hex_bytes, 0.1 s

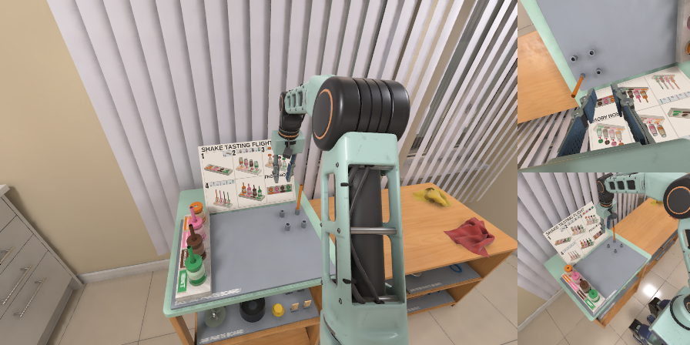R 88 461 646, -3 99 13, -99 -1 -16, 34. Base. Camera 699, 0 57 82, 100 0 0

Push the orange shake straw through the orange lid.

7D07018338007E07FAC1D800800800
